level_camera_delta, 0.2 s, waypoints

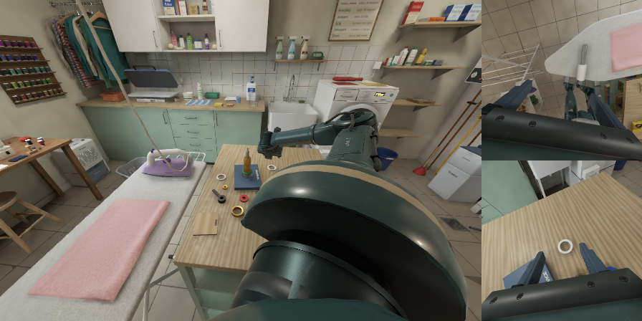R 161 433 718, 25 71 66, 94 -1 -35, 66. L -515 137 -149, 0 100 0, 53 0 85, 110. Base. Head -58 33. Camera 565, 0 55 84, 100 0 0

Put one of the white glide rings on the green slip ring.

R502540502 L500500500
